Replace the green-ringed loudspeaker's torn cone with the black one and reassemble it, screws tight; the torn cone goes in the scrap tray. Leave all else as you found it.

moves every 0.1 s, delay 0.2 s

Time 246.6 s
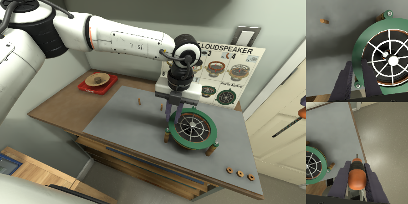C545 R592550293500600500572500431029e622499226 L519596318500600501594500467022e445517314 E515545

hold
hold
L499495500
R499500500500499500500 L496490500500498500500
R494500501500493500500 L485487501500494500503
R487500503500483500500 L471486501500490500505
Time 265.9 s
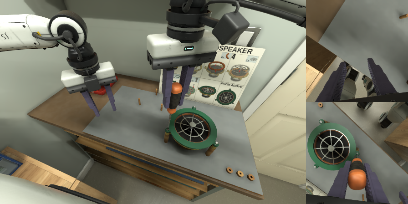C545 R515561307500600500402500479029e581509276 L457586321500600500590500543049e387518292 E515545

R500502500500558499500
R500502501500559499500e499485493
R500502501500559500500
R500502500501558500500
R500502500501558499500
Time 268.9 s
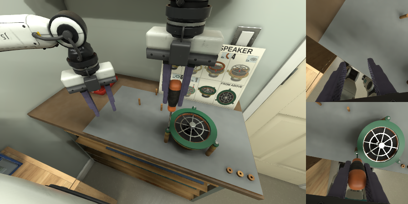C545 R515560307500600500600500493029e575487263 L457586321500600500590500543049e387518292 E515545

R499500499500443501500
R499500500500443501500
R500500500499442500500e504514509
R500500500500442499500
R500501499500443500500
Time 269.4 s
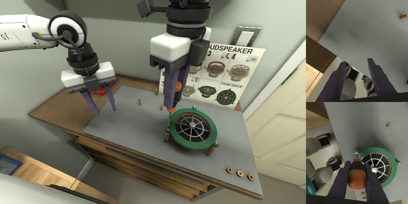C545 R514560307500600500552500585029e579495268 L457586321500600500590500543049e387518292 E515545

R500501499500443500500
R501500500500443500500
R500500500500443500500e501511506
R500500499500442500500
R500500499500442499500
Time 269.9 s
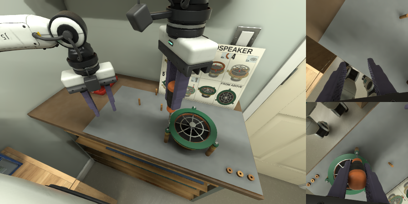C545 R515560307500600500448500586029e581503273 L457586321500600500590500543049e387518292 E515545

R501500500500443499500
R500500501500443500500
R500501500500447500500e500509504
R500503500500467500500
R500505500500488500500
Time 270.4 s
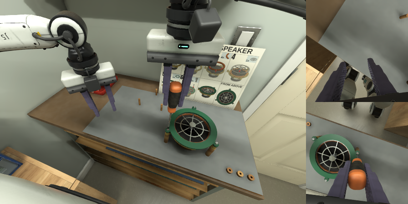C545 R515561307500600500400500494029e581510276 L457586321500600500590500543049e387518292 E515545

R500504500
hold
hold
R500502500500524500500
R500502500500549500500
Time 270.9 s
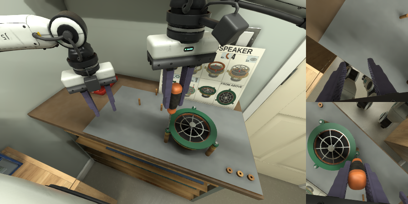C545 R515562307500600500403500474029e581511276 L457586321500600500590500543049e387518292 E515545

R500502500500558500500
R500502500500558500500e499486494
R500502500500558499500
R500502501500559500500
R500502501500559500500
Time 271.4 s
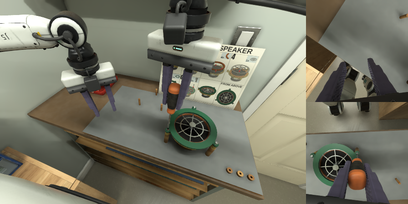C545 R514562307500600500426500568029e581505274 L457586321500600500590500543049e387518292 E515545

R500502501500559500500e497485492
R500502500500559499500
R500502500501559499500
R500502501501558499500
R501502501500558500500e495484491
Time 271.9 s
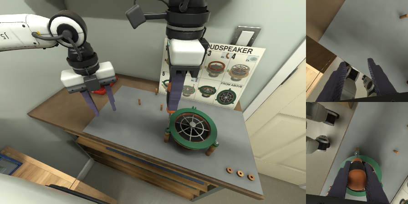C545 R514561307500600500527500596029e580497270 L457586321500600500590500543049e387518292 E515545

R501502501500559500500
R501502501500559499500
R500502500500558499500
R501502500500559499500e491483488
R501502500500559499500
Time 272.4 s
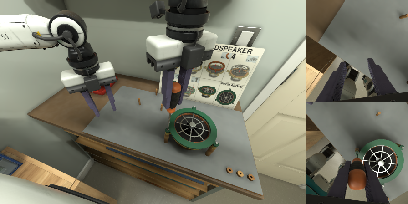C545 R514562307500600500598500521029e576489265 L457586321500600500590500543049e387518292 E515545

R501502500500558499500
R501502500500558499500
R501502500500559499500e485483486
R501502500500559499500
R501501499500555499500
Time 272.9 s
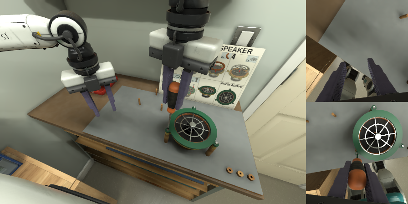C545 R515562307499600500563500423029e570481259 L457586321500600500590500543049e387518292 E515545

R500499500500534499500
R500496500500508499500
R500495500500478500500
R500496500500454500500
R500498501500445500500e514512511
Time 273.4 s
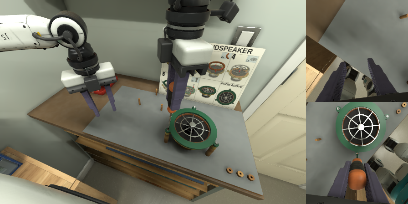C545 R515561307500600500531500405029e567478256 L457586321500600500590500543049e387518292 E515545

R500500501500443500500
R499500500500443501500
R500500500500443501500
R500500500500443500500e509514510
R499500500500443500500
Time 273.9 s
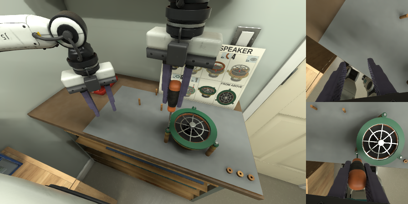C545 R515560307500600500598500482029e575486263 L457586321500600500590500543049e387518292 E515545

R499500500500443500500
R500500499500442500500
R500501499500442500500e506514508
R500500500500443500500
R500500500500443500500
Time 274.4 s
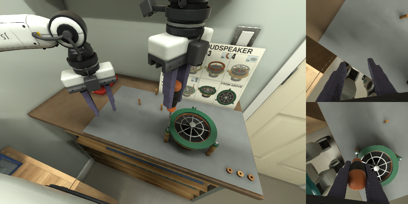C545 R514560307500600500561500580029e579494268 L457586321500600500590500543049e387518292 E515545

R500500499500443500500
R500501499499443500500e502512507
R500500500499443500500
R500500500500442500500
R500501500501442500500
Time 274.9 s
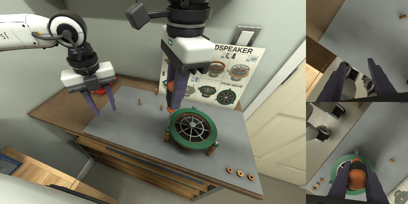C545 R514560307500600500458500591029e581502272 L457586321500600500590500543049e387518292 E515545

R501500499500443500500
R501500499500443499500e500510505
R500500500500442499500
R500501500500446500500
R500503500500467500500
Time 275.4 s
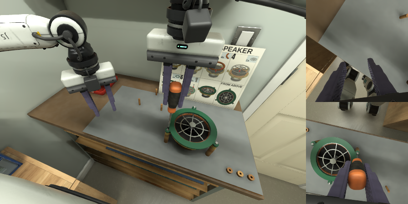C545 R515561307500600500400500504029e581509276 L457586321500600500590500543049e387518292 E515545

R500505500500489500500
R500504500
hold
hold
R500502500500523500500
R500502500500546499500e500489495
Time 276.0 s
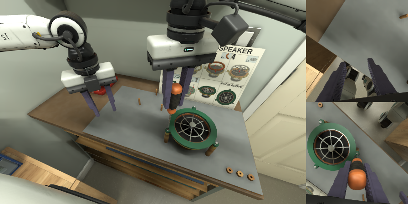C545 R515562307500600500403500475029e582512277 L457586321500600500590500543049e387518292 E515545

R500502500500555499500
R500502500500556500500
R500502500500556500500
R500502501500556500500
R500502501500556500500e498486494
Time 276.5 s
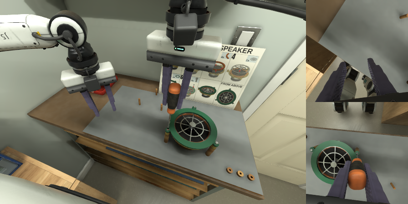C545 R514562307500600500417500556029e581506274 L457586321500600500590500543049e387518292 E515545

R500502501500556499500
R500502500500556499500
R500502500501555500500
R501502501501555500500e497485491
R501502501500556500500
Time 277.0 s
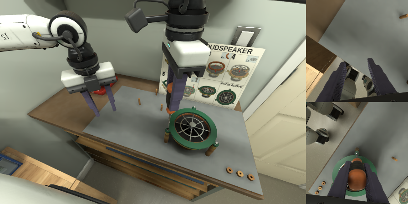C545 R514562307500600500507500600029e580499271 L457586321500600500590500543049e387518292 E515545

R500502501500556499500
R500502501500552499500
R501502501500533499500
hold
R501502500
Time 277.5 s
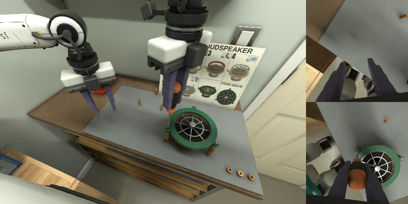C545 R514562307500600500586500551029e578493267 L457585321500600500590500543049e387518292 E515545

hold
R501502500500503500500
R501502501500513500500e498494496
R500502501500522499500
R500502500500517499500
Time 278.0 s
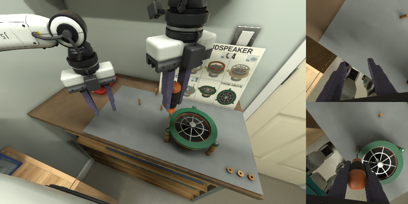C545 R514562307500600500590500543029e578491266 L457585321500600500590500543049e387518292 E515545

hold
hold
R501502501500513500500
R501502501500524500500
R500502500501518499500
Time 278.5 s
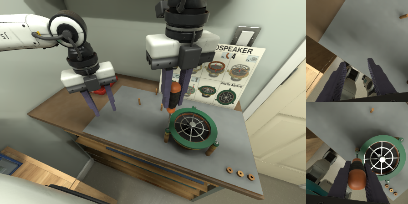C545 R514562307500600500597500524029e576490265 L457586321500600500590500543049e387518292 E515545

R500502500
hold
hold
R501502501500513500500
R501502501500524500500
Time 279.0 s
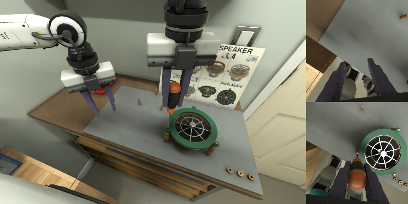C545 R514562307500600500600500503029e576488265 L457586321500600500590500543049e387518292 E515545

R501502501500517500500
R500502501500506499500
hold
hold
R501501500501496500500
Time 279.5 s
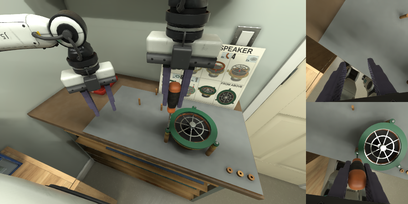C545 R514562307500600499598500481029e574487264 L457586321500600500590500543049e387518292 E515545

R501500500501492500500
R501498501500493500500
R501495501500494500500
R501487500500486500500
R501481499501475500500
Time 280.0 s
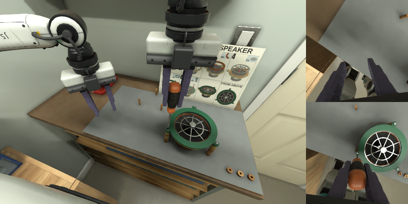C545 R515561307500600499600500490029e575488264 L457586321500600500590500543049e387518292 E515545

R507481497500463500500
R514485494500454500500e516505499
R522491492500449500500e524508497
R528497490500448500500e530512497
R530500489499448500500e532515496
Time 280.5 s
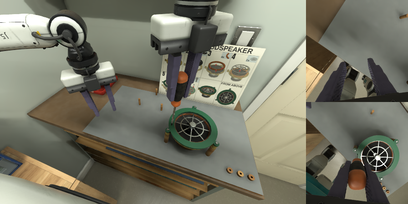C545 R519553306500600501586500552029e583490263 L457586321500600500590500543049e387518292 E515545

R531500489499448499500
R531500489500448499500
R530500489500448500500
R531500489499448500500e526517491
R531500489499448499500e524516490
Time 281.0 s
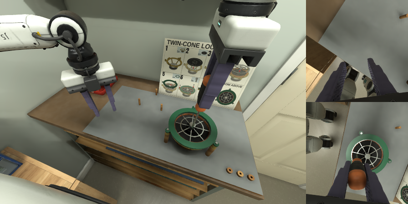C545 R536553300500600501503499600029e600500260 L457586321500600500590500543049e387518292 E515545

R529500489500450499500e522511486
R527500491500454499500e519505483
R520500493499465499500e513504488
R513499495499477500500
R506500498500489500500
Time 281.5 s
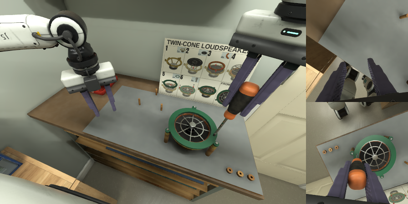C545 R551553294500600501423500564029e612505253 L457586321500600500590500543049e387518292 E515545

hold
hold
R499499500500500500500
R500500500
R500506500500503500500
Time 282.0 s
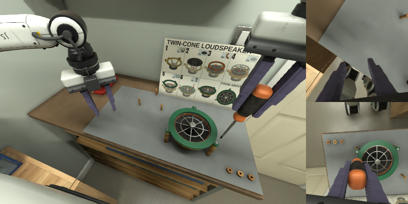C545 R554553293500600500414500552029e613506252 L457586321500600500590500543049e387518292 E515545

R500512500500507500500
R500515500500507500500
R500514501500506500500
R500510501
R500507500
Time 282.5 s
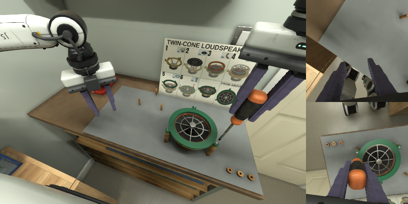C545 R554558293500600500419500559029e614509252 L457586321500600500590500543049e387518292 E515545

R500505499
R500504500
hold
hold
R500503501500525500500
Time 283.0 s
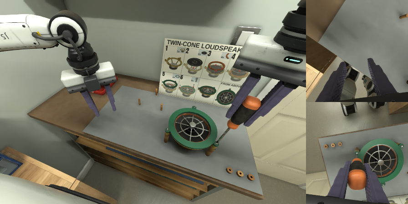C545 R554561293500600500420500560029e614510252 L457586321500600500590500543049e387518292 E515545

R500503501500550500500e499490494
R500503500500559500500
R500502500501559500500
R500502500500559500500e498487493
R500502501500559500500
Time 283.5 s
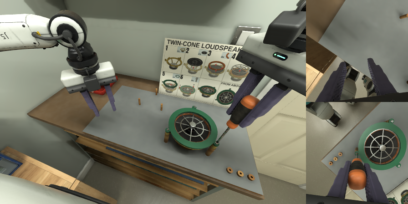C545 R554561293500600500489500599029e614505250 L457586321500600500590500543049e387518292 E515545

R500502501500559500500
R500502501500559500500e496487493
R500502501500559500500
R500502500500560500500
R500502500500560500500e494485492
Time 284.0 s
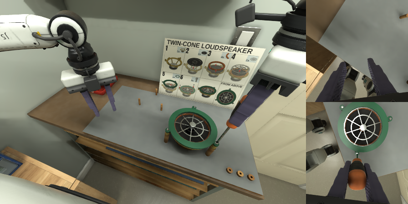C545 R554561294500600500584500554029e612498246 L457586321500600500590500543049e387518292 E515545

R500502500500559500500
R500502500500559500500
R500502501500559500500e491485492
R500502501500559500500
R500502500500559500500
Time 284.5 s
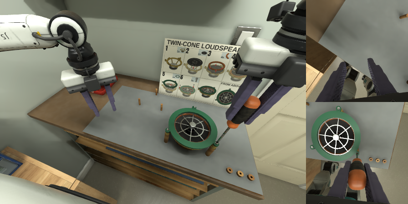C545 R554561294500600500585500447029e608490242 L457586321500600500590500543049e387518292 E515545

R500502500500559500500
R500502500500555500500e488483491
R500502500500535500500
hold
R500502500500502500500
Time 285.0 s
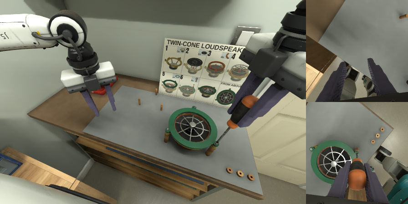C545 R554561294500600500505500400029e603483238 L457586321500600500590500543049e387518292 E515545

hold
R500501500500496500500
R500498501500475500500
R500494501500454500500
R500495501500444500500
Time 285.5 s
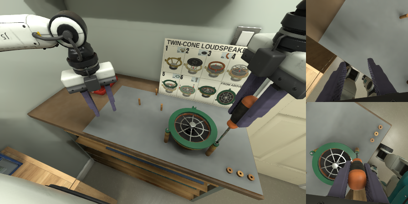C545 R554561294500600500519500402029e604484238 L457586321500600500590500543049e387518292 E515545

R500498500500443500500e510514507
R499500500500443500500
R499500500500443500500
R500500500500443500500e507513507
R500500500500443501500
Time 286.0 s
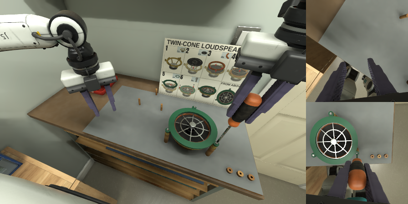C545 R554560294501600500595499470029e609492243 L457586321500600500590500543049e387518292 E515545

R499500499500443501500
R500501499500442500500e505512507
R500500499500442500500
R500500500500443500500
R500501500500443500500
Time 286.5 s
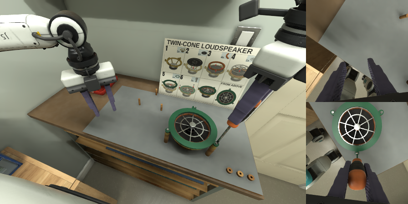C545 R554560293500600500570500571029e612500247 L457586321500600500590500543049e387518292 E515545

R500500500500443500500e502511506
R500500499500443500500
R500500499500442500500
R500500500500442500500e501510506
R500500500500443499500
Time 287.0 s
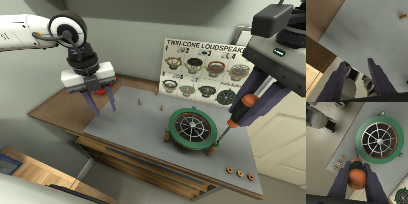C545 R554560293499600500469500595029e614507250 L457586321500600500590500543049e387518292 E515545

R500500500500443499500
R500501500500442500500e501511506
R500501500500442500500e501505502
R501500500500447500500e500499499
R500502500500467500500
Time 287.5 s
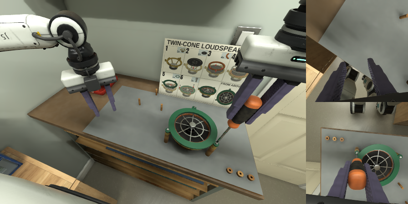C545 R554560293500600500401500516029e614512253 L457586321500600500590500543049e387518292 E515545

R500505500500488500500
hold
hold
R500502500500525500500
R500502500500549500500e499490495
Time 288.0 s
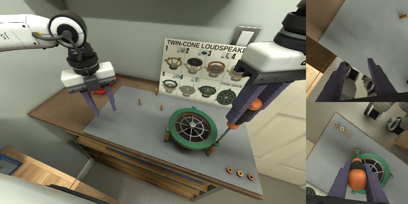C545 R554561293500600500401500486029e615512253 L457586321500600500590500543049e387518292 E515545

R500502500500557500500
R500502500500558500500
R500502501500559500500e498488494
R500502501500559500500
R500502500500559500500e497487493
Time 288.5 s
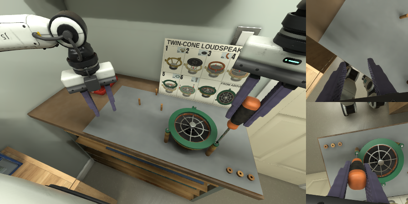C545 R554561293500600500436500577029e614506250 L457586321500600500590500543049e387518292 E515545

R500502500500559500500
R500502501500559500500
R500502501500558500500e495486494
R500502501500558499500
R500502500501559499500
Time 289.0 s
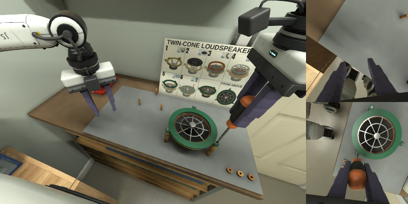C545 R554561294500600500538500592029e612500247 L457586321500600500590500543049e387518292 E515545

R500502500501559500500e495486492
R501502501500559500500
R500502501500558500500
R500502501500558500500e492485491
R500502500500559500500
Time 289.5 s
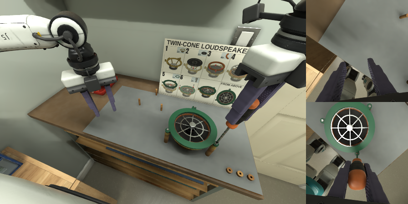C545 R554561294500600500600500508029e609493243 L457586321500600500590500543049e387518292 E515545

R501502500500559500500
R500502500500558500500e489484491
R500502500500558500500
R500502500500558499500e492489494
R500501500500554500500
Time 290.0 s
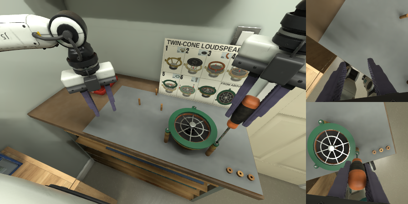C545 R554561294500600500553500415029e604484238 L457586321500600500590500543049e387518292 E515545

R501499500500534500500
R500496500500509500500
R500495500500478500500
R500496501500454500500
R500499501500445500500
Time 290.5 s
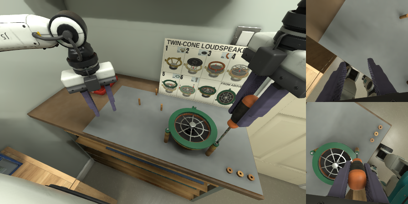C545 R554560294500600500519500402029e603482237 L457586321500600500590500543049e387518292 E515545

R500500500500443500500
R500500500500443500500
R500500500500443500500e509514507
R499500500500443500500
R499500499500442500500
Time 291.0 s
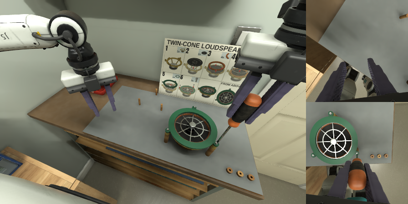C545 R554560294500600500595500470029e608491242 L457586321500600500590500543049e387518292 E515545

R500500499500442500500e507514506
R500501500500443501500e504508503
R499501500499443501500
R500500500500443500500
R501500500500443500500e504511506
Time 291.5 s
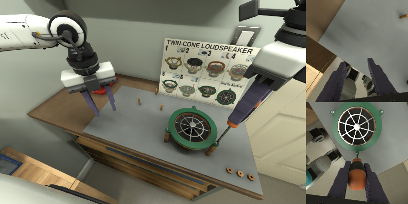C545 R553560294500600500570500571029e612498246 L457586321500600500590500543049e387518292 E515545

R500500499500442500500
R499500499500442500500
R500500499500443500500e502511506
R501500500500443500500
R500500500500443500500
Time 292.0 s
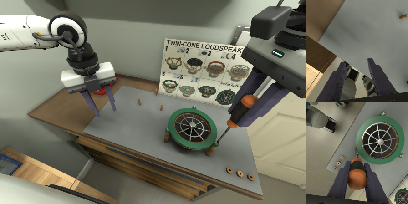C545 R554560293500600500469500595029e614505249 L457586321500600500590500543049e387518292 E515545

R500501500500443500500e501511506
R500500500500442500500
R500500500500442500500
R500501501500447499500e501509505
R500503500500467499500
